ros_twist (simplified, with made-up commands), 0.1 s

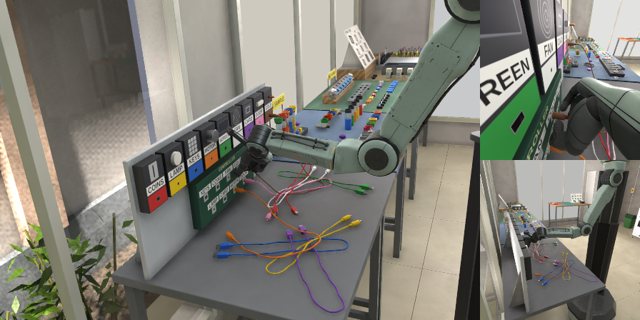R 430 -584 955, 38 -45 -81, -76 -65 0, 13, tips 22 34 128, 23 79 131, 8 52 88, -13 49 79. Base. Camera 831 767 1550, -26 -89 -36, -95 31 -8

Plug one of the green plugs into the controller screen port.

twist: {linear: {x: -0.042, y: 0.039, z: 0.039}, angular: {x: 0.00, y: 0.00, z: 0.00}}
gripper: {position: 0.013}
thumb: {thumb_x: 0.000, thumb_y: 0.000, thumb_z: 0.000}
index: {index_x: 0.000, index_y: 0.000, index_z: 0.000}
middle: {middle_x: 0.000, middle_y: 0.000, middle_z: 0.000}
ring: {ring_x: 0.000, ring_y: -0.001, ring_z: 0.015}
cmd_vel: {linear: {x: 0.000, y: 0.000}, angular: {z: 0.00}}
